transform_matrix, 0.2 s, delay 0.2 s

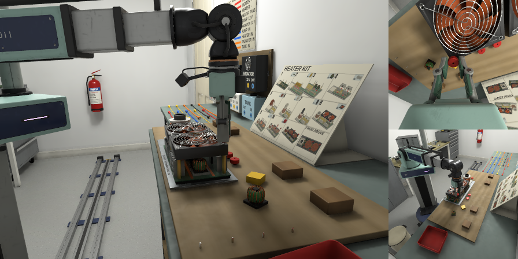R 545 356 126, 0 0 -100, -39 92 0, 24. Base. Camera 829 -141 276, -58 78 -24, 81 59 -3
matrix: -0.922 -0.387 0.001 0.545 -0.387 0.922 0.002 0.356 -0.001 0.002 -1.000 0.126; gripper: 0.024
base: 0.000 0.000 0.000

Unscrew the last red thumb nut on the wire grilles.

matrix: -0.886 0.464 0.002 0.545 0.464 0.886 0.001 0.355 -0.001 0.002 -1.000 0.126; gripper: 0.039
